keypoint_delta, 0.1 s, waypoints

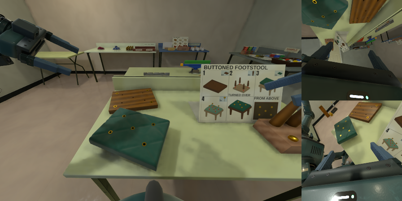R 308 114 203, -76 59 29, 48 20 86, 110. L -263 78 348, 73 57 38, -20 -35 91, 110. Base. Camera 1203, 0 57 82, 100 0 0

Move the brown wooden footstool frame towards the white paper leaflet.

R501500499499500500499500500 L501499499499500500499501500 B511513504
